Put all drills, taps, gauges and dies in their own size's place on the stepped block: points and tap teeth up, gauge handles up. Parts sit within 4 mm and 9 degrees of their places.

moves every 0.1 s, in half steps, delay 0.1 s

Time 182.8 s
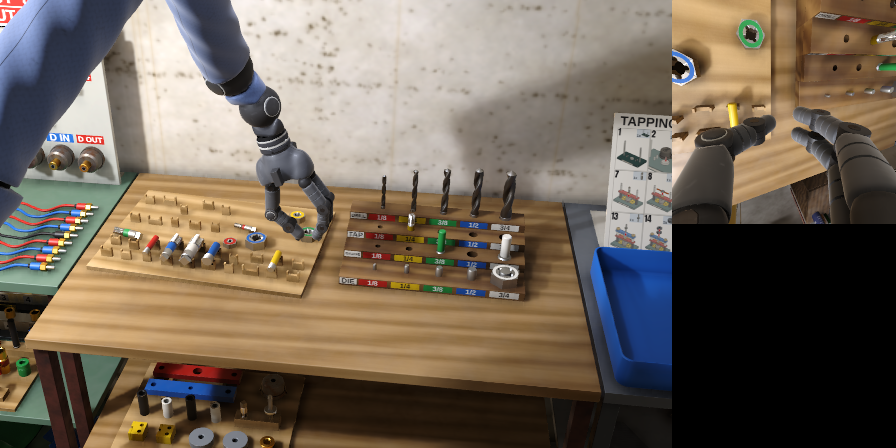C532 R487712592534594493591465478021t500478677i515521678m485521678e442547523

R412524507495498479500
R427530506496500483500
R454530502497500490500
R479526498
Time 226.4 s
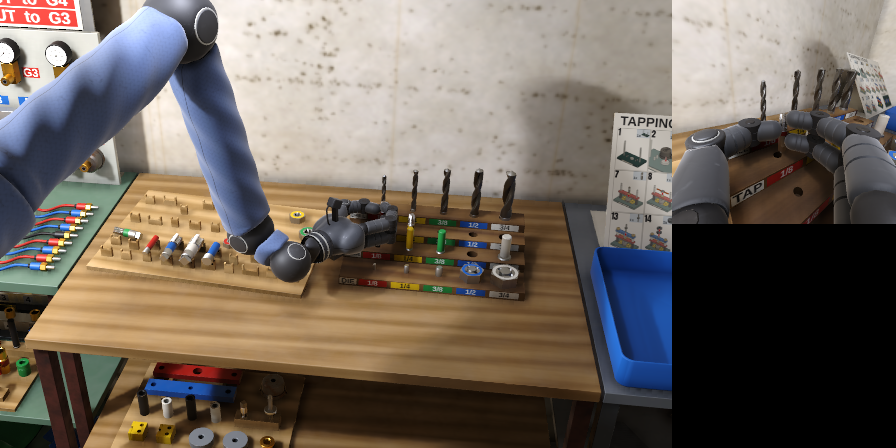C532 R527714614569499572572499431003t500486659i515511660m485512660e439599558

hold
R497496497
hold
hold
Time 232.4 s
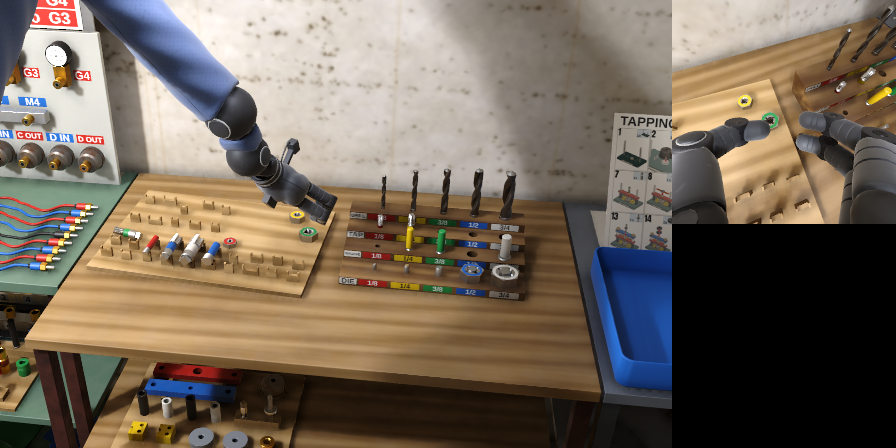C532 R488710610537575555583500445032t500472658i515526660m485526660e392555552

R449504504471484519500e552472464
R448506506470482516500e559476465
R447506505471482514500e567482466
R444508506472482513500e572488468
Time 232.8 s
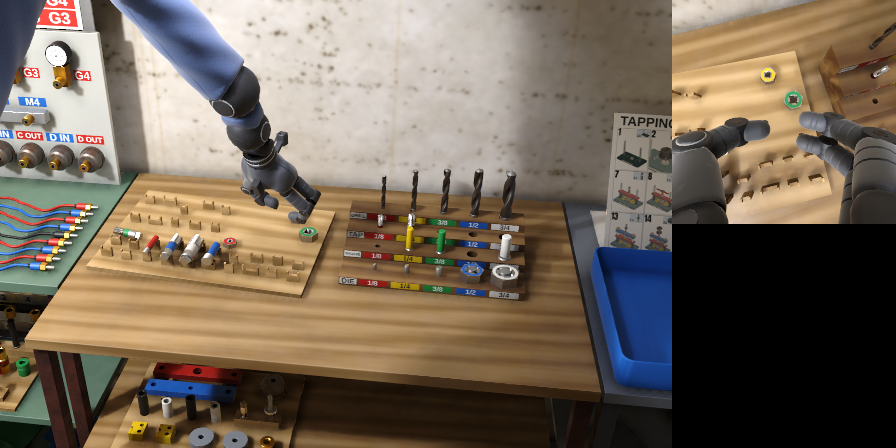C532 R477712611520589541589500455032t500472658i515526660m485526660e402546542

R446508507472480511500e570500475
R444512506472480511500e566510485
R441512507472478511500e560520493
R441512507473476509500e547526505
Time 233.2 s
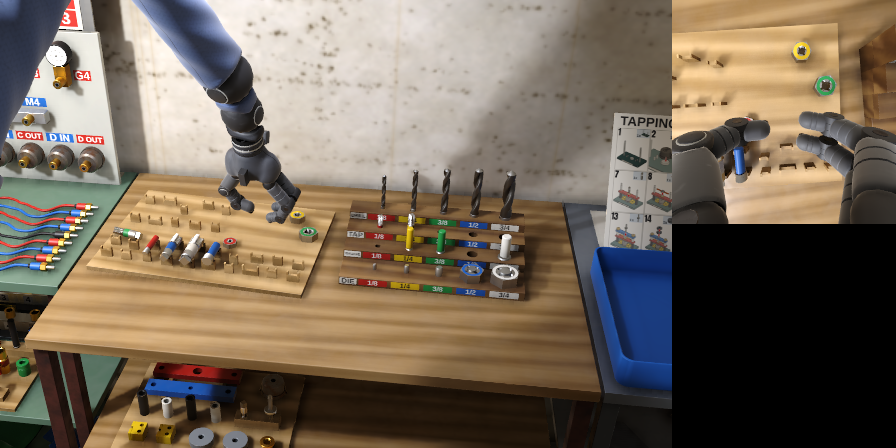C532 R464715613508597524595500469032t500472658i515526660m485526660e415543535

R440514507474476507500e514534525
R442520506476478506500
R449528504480480503500
R467530502486486503500
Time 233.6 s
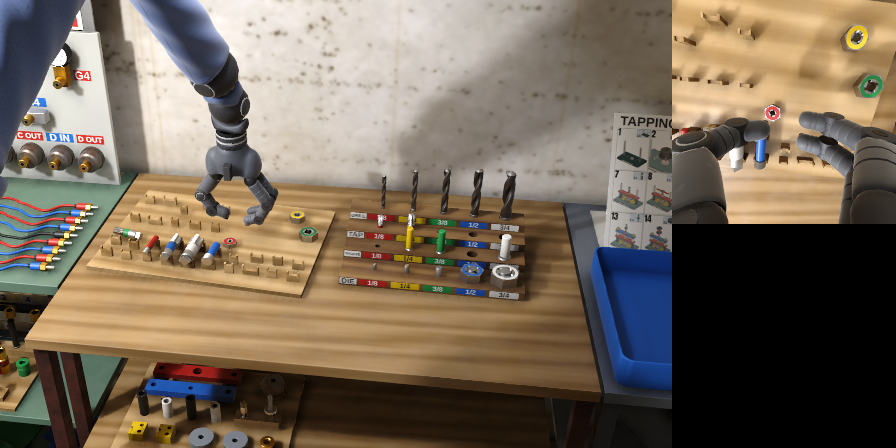C532 R452720614501600506599500485032t500472658i515526660m485526660e417548538

R484530498493492502500
R495520496
hold
hold
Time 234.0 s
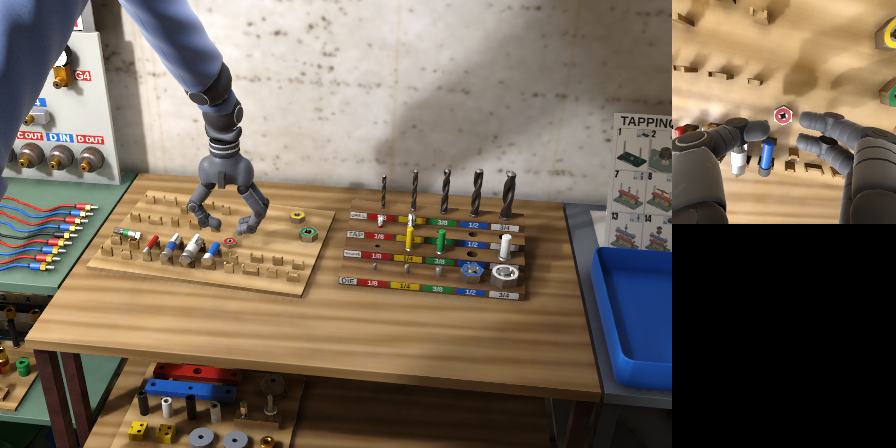C532 R448726615500600501600500491032t500472658i515526660m485526660e415553544

hold
hold
hold
hold
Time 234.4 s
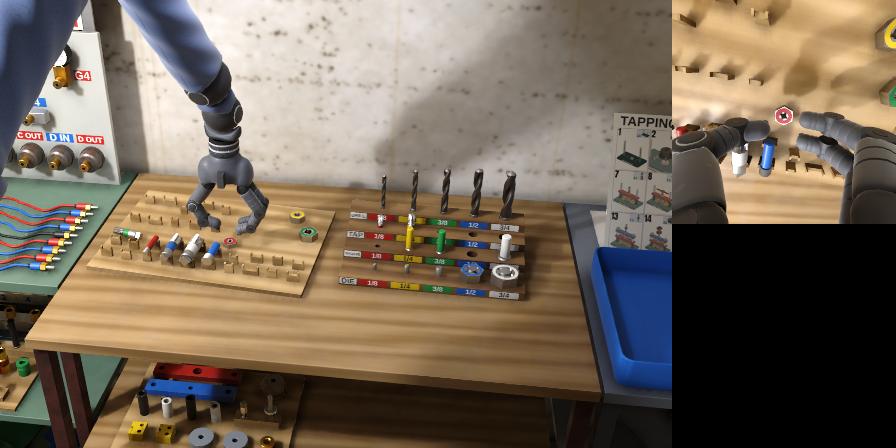C532 R448726615500600501600500491032t500472658i515526660m485526660e415553544

hold
hold
R501496496
hold
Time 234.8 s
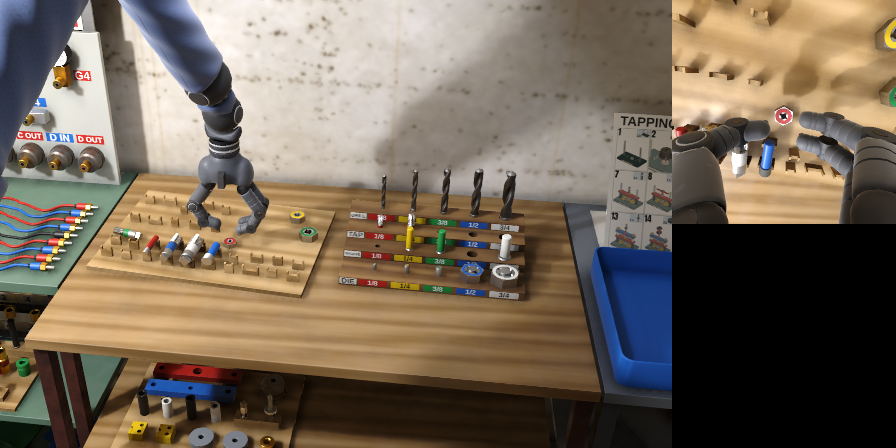C532 R448726615500600501600500491032t500472658i515526660m485526660e415553544

hold
hold
hold
hold
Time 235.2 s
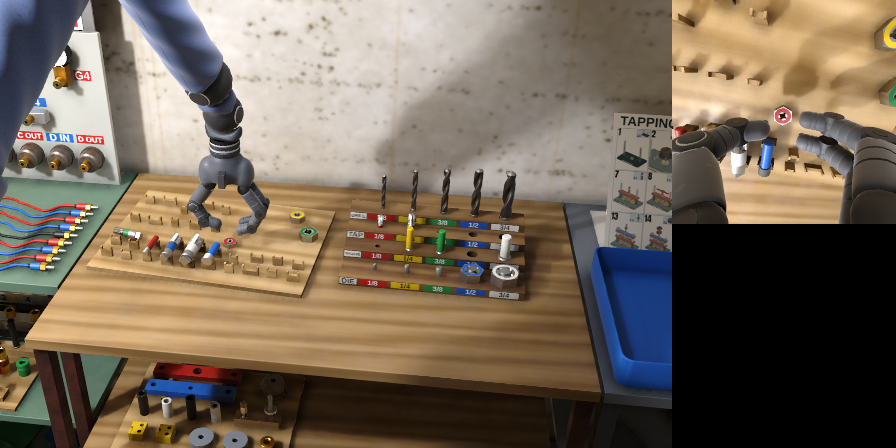C532 R448726615500600501600500491032t500472658i515526660m485526660e415553544

hold
R500510500
R500522500500498500500
R500530500
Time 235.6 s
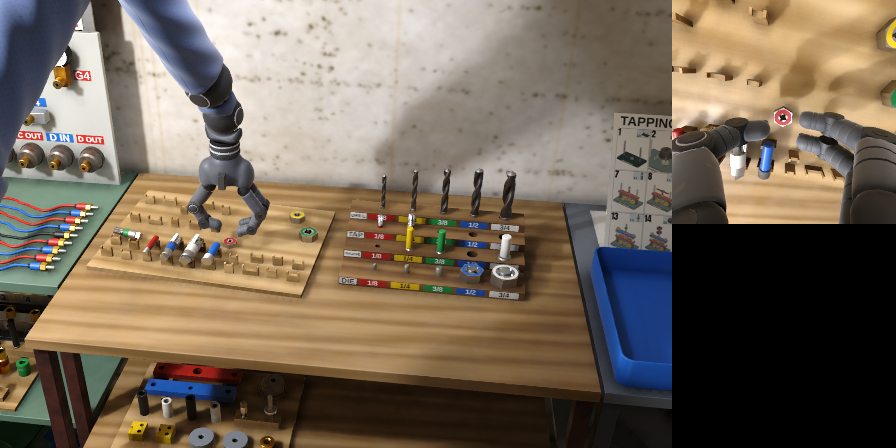C532 R448728615500600501600500491032t500472658i515526660m485526660e415554544

R500530500
R501526496
R500518496
R499506497
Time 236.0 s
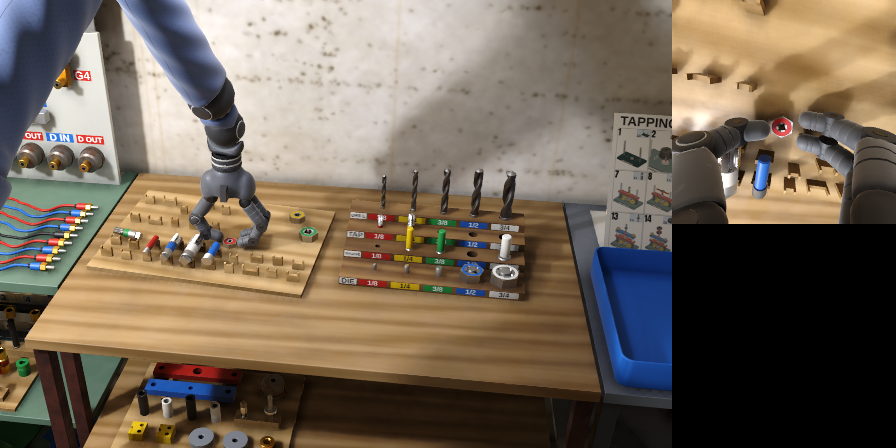C532 R449735615500600500600500491032t500472658i515526660m485526660e417559548

R499498497
hold
hold
Rt500506500i500496500m500495500
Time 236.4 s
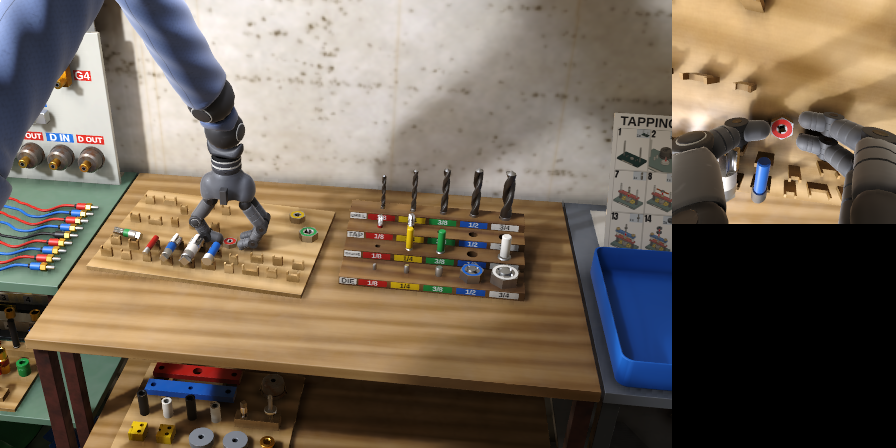C532 R449735615500600501600500491032t500472658i515526660m485526660e417560548

Ri500495500
Rt500505500i500495500m500495500
Rt500503500i500495500m500495500
Ri500495500m500495500
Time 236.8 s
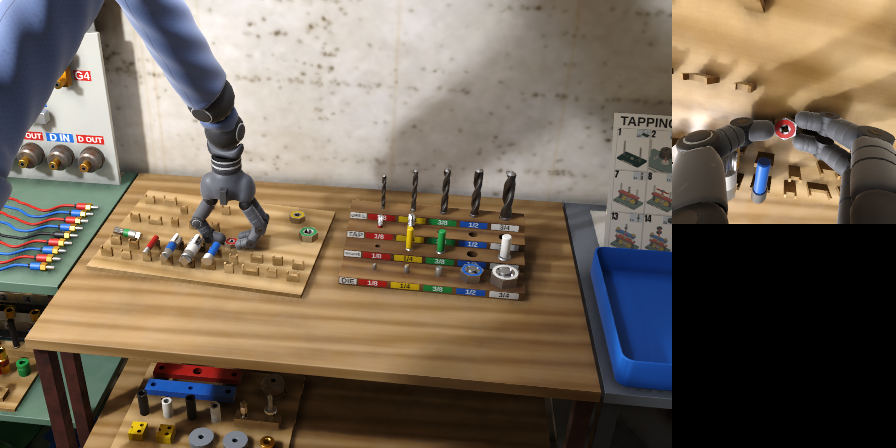C532 R449735615500600501600500491021t500478659i515522660m485522660e417560548

Rt500497500i500495500m500500499
Rt500499499i500500499m500499499
Rt500502499i500499499m500498499
Rt500505498i500498498m500496498
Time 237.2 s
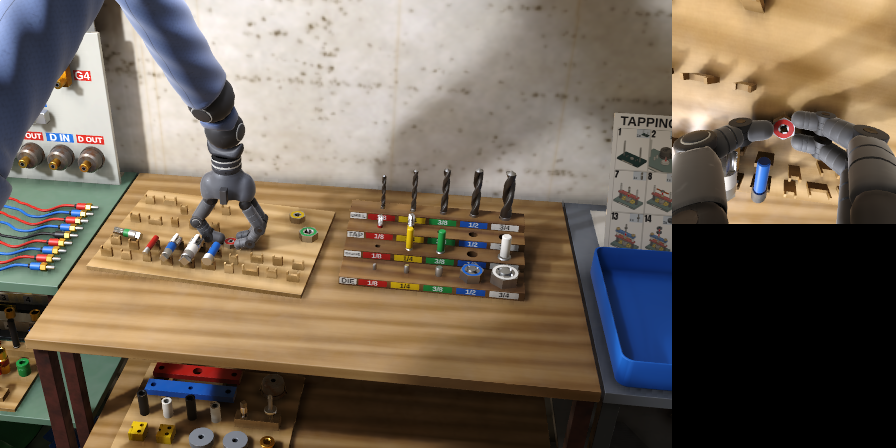C532 R449735615500600501600500491020t500476658i515518660m485520660e417560548

Rt500503499i500499499m500497499
Ri500498499
Rt500503499i500497499m500496499
Rt500504499
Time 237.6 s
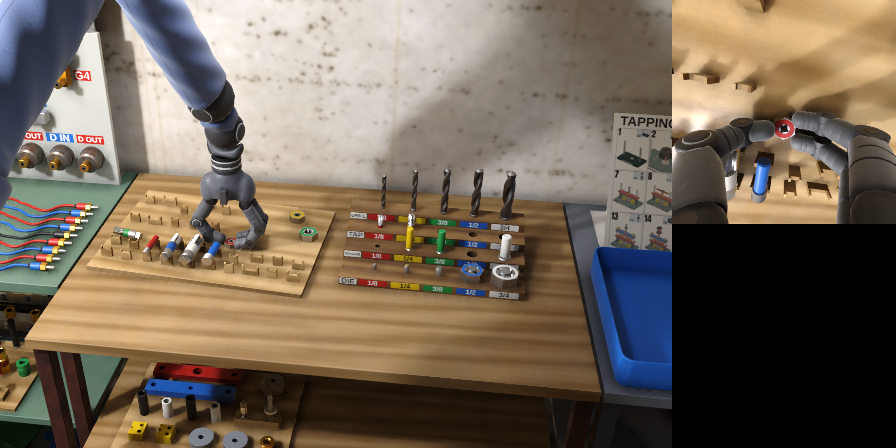C532 R449735615500600501600500491018t500478658i515518660m485519660e417560548

Rm500495498
Rt500505498i500496499
R499494497
R499482497
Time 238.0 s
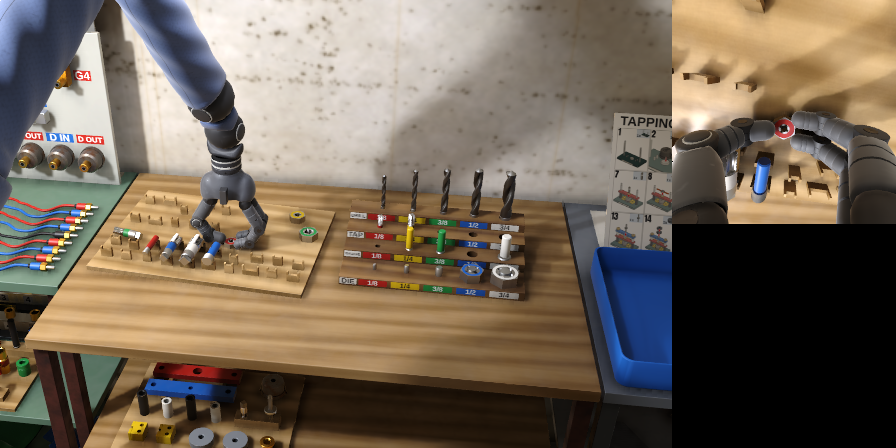C532 R449735615500600501600500491018t500478658i515518660m485519660e417560548

R501466496
R508446495
R521436489e496474481
R551446479
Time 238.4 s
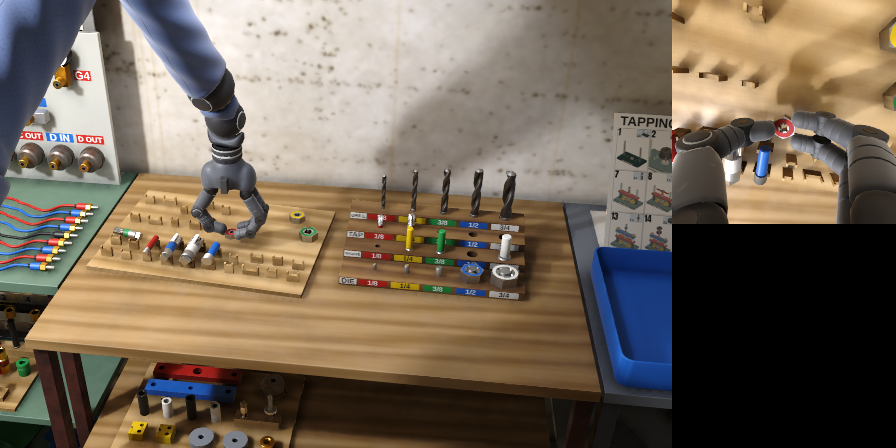C532 R450727615500600501600500491017t500478658i515518660m485519660e417555545

R580466471500502500500
R599482465500504500500i500496498m500495498
R602488464t500505498
R599490465500502500500
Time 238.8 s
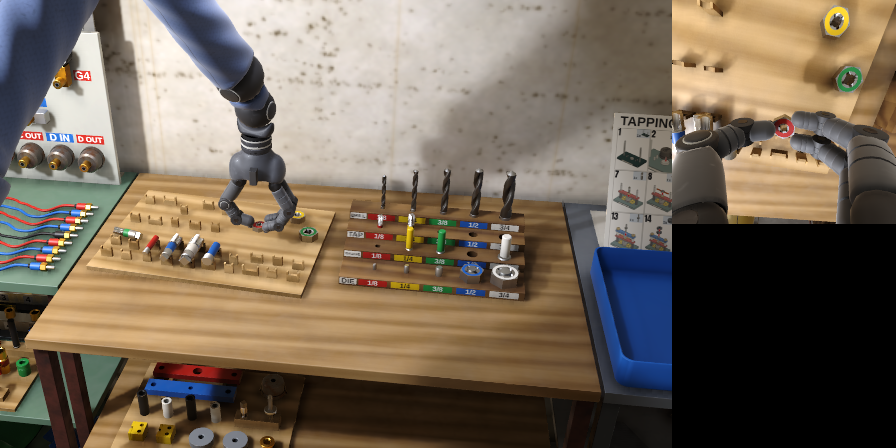C532 R467721609500600501599500490017t500478658i515518660m485519660e421551540

R597490465t500504498
R599494461500504500500
R598494463
R601498462
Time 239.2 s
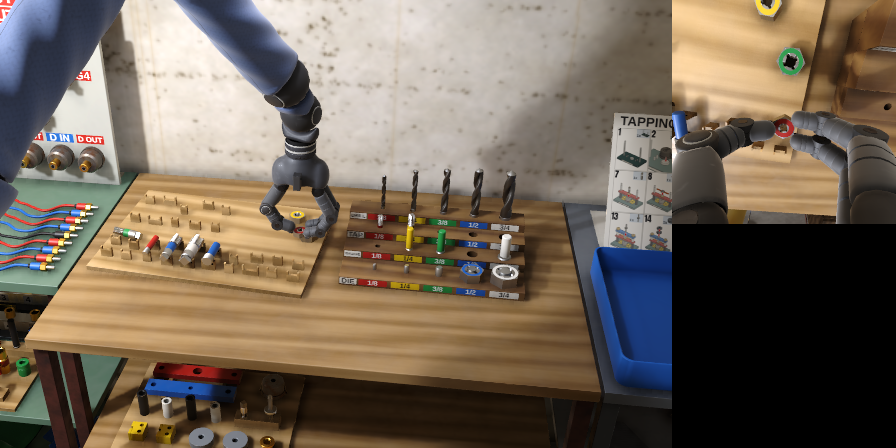C532 R489720601499600501599501488017t500478659i515518660m485519660e431553536

R597498465501502498500
R598502463501504498500
R597504465
R586512467500502500500
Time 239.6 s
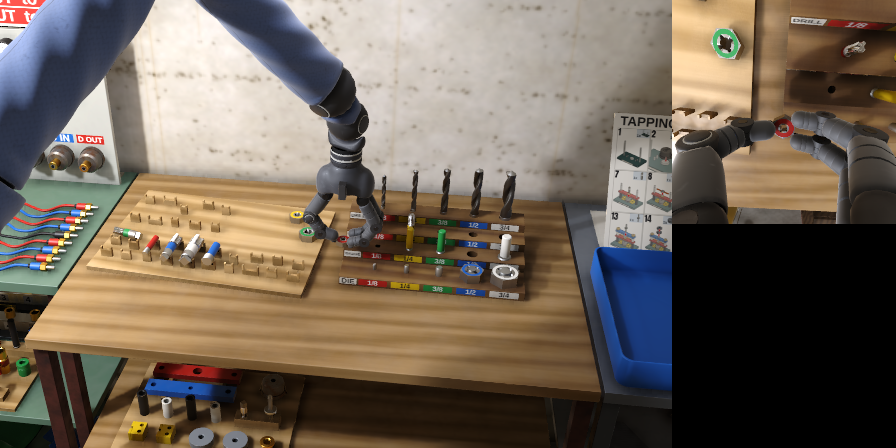C532 R510721593499600501599501486017t500478659i515518660m485519660e442558533

R570520473500502500500
R544528480
R519528490
R504514495
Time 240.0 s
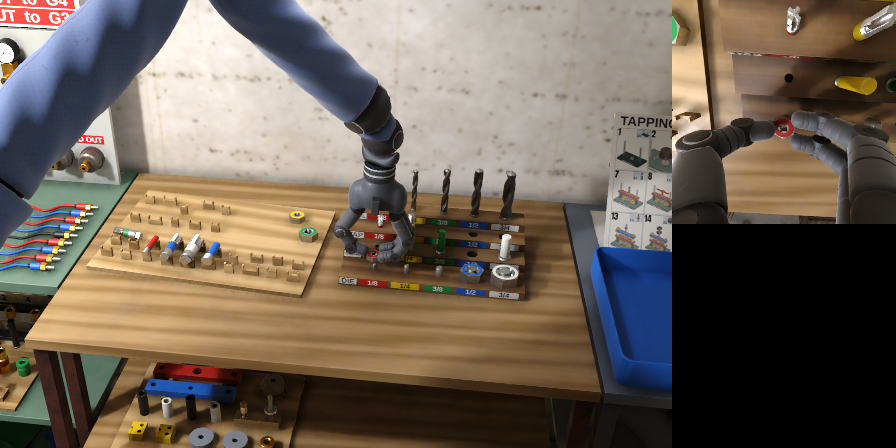C532 R523727589499600501599502485017t500478659i515518660m485519660e451565532

hold
R499496497
hold
hold
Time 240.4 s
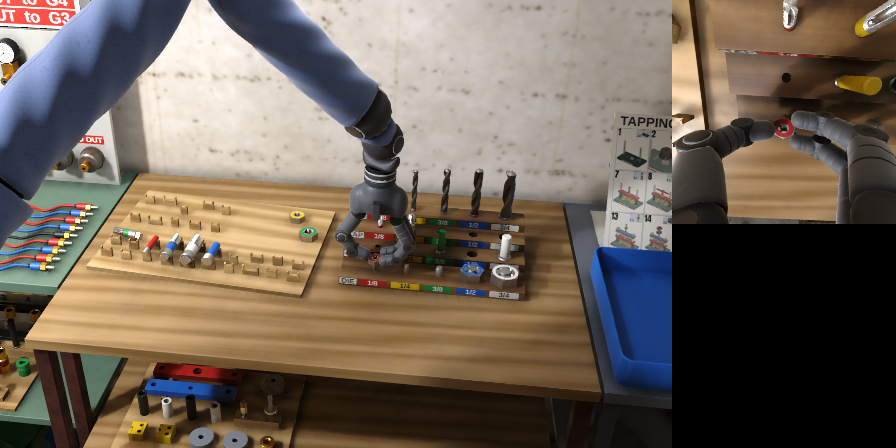C532 R523728589499600501599501485017t500478659i515518660m485519660e451566533

hold
hold
R498496499
hold
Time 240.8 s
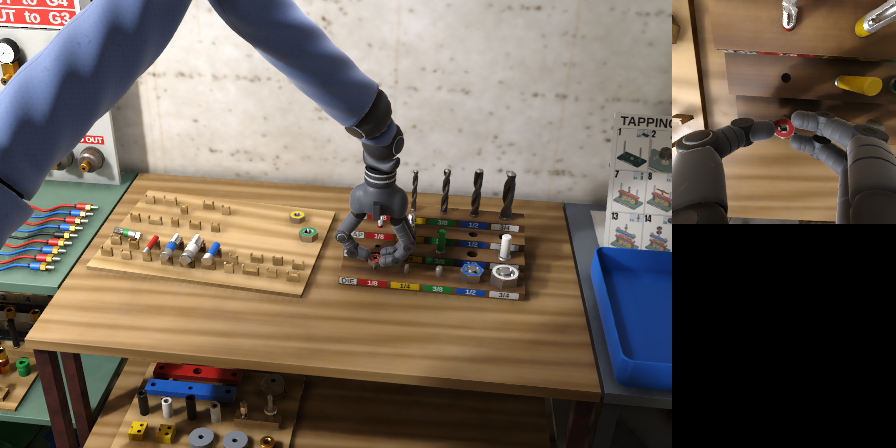C532 R523728589499600501599501485017t500478659i515518660m485519660e451566533

hold
hold
hold
hold
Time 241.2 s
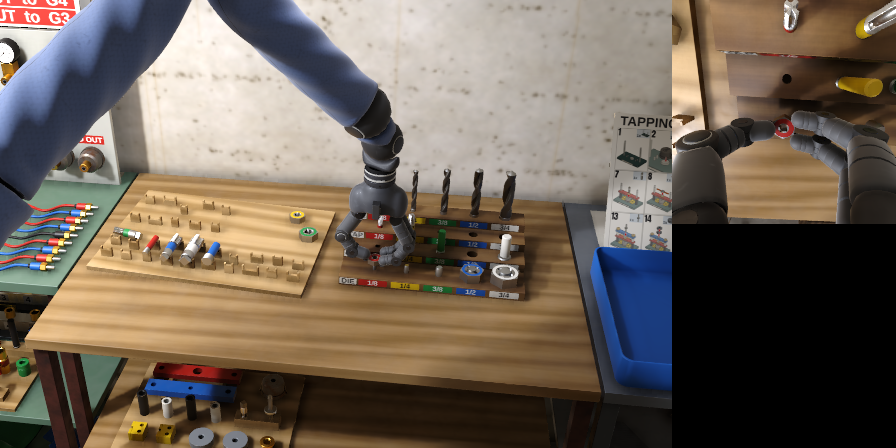C532 R523728589499600501599501485017t500478659i515518660m485519660e451566533

hold
R500498496501500503500
hold
R501496498500500504500
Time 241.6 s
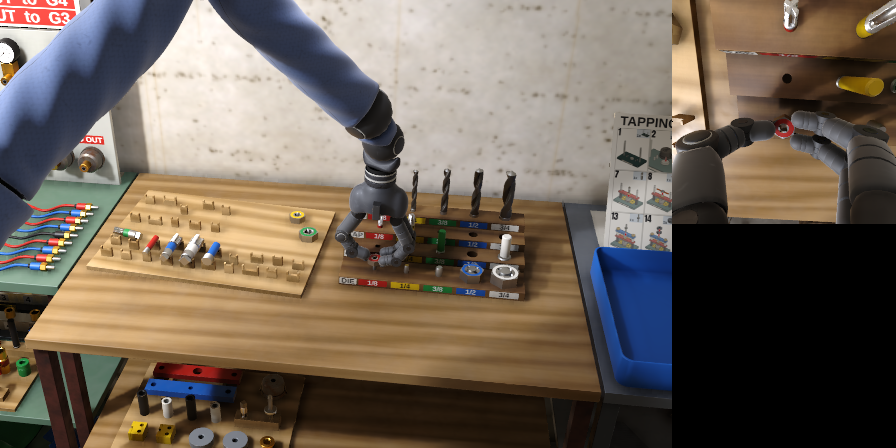C532 R523728589498600501599502485017t500478659i515518660m485519660e452567532

R500494500500500504500
R501496498502500505500
hold
R499496497501500503500
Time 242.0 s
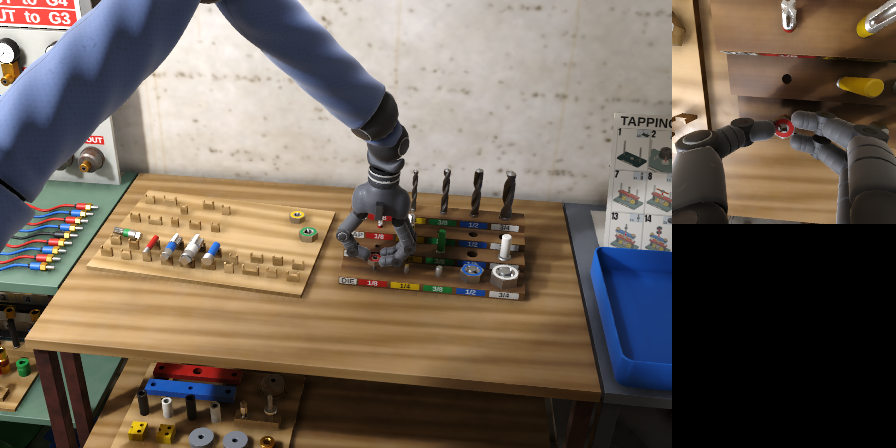C532 R523728589495600502599505485017t500478659i515518660m485519660e454567531

R499498497500500504500
R501502496
R501506496
R499506497
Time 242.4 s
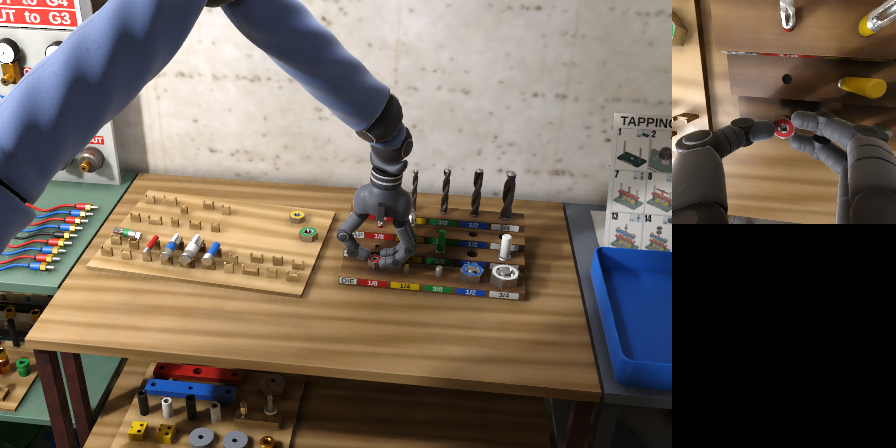C532 R523729589493600502599507485017t500478659i515518660m485519660e456568530

R499506497
R500510496
R500514496
R501508498
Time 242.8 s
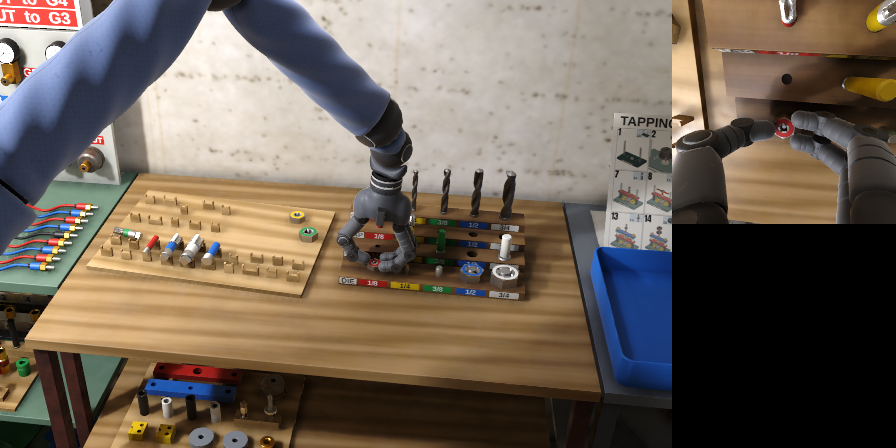C532 R523732589493600502599507485017t500478659i515518660m485519660e457570531

Rm500496498
hold
hold
R499498497t500502499i500498499m500498499
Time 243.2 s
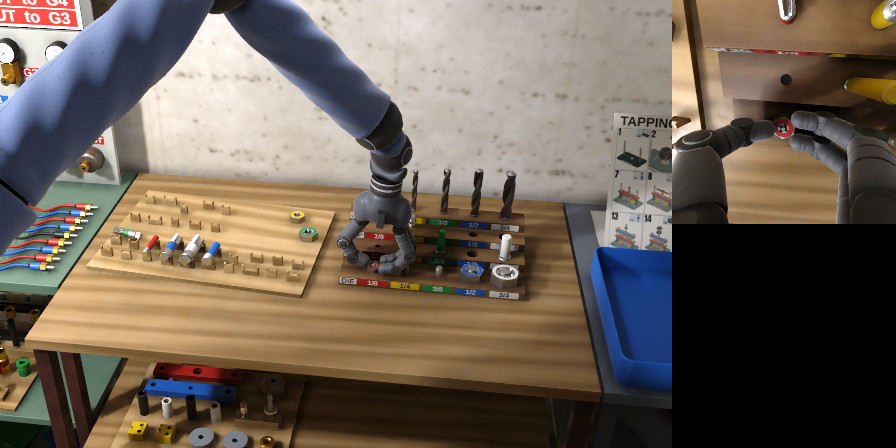C532 R523733589493600502599507485017t500478658i515518660m485518660e457571531

Rt500499500i500499500m500499500
Rt500498500i500502500m500502500
Rt500497500i500503500m500503500
Rt500496500i500505500m500505500
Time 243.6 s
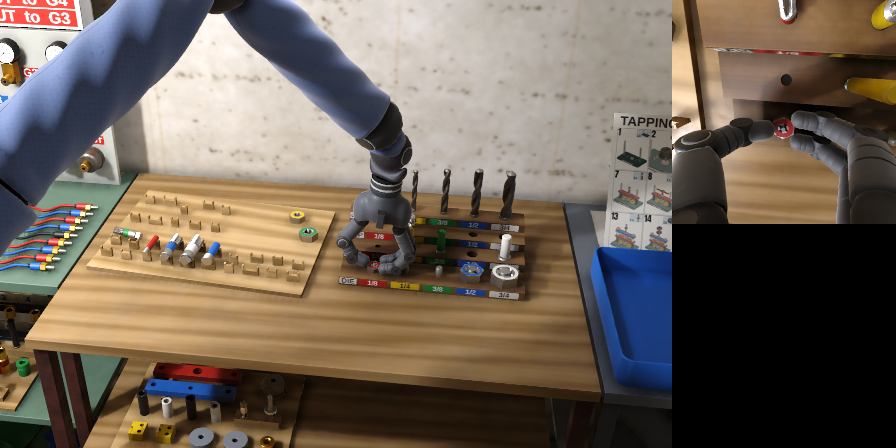C532 R523733589493600502599507485019t500477658i515518660m485519660e457571531

Rt500495500i500507500m500506500
Rt500497500
Rt500499500
hold
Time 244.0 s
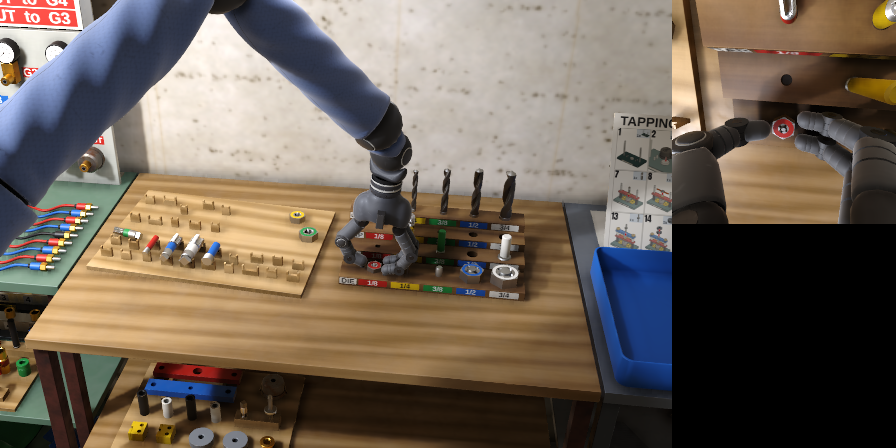C532 R523733589493600502599507485030t500472658i515525660m485525660e457571531

hold
R500490496
R500478496
R501464498
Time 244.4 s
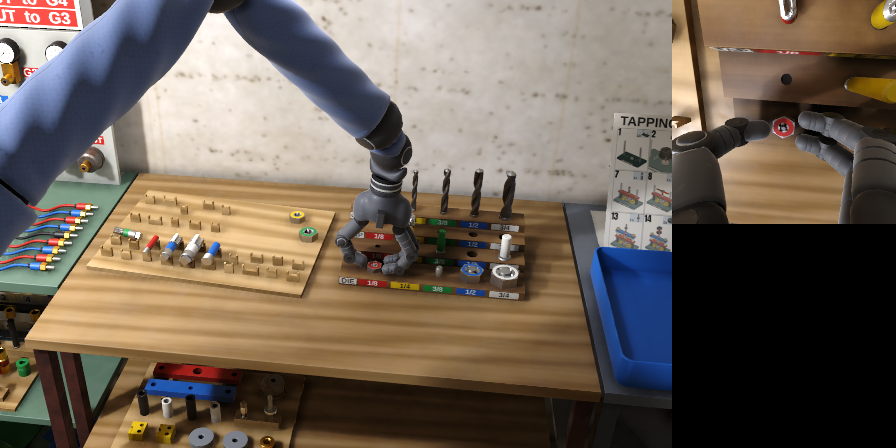C532 R523732589493600502599507485031t500472658i515526660m485526660e457571531

R499456497
R499458497
R499466497
R499478497
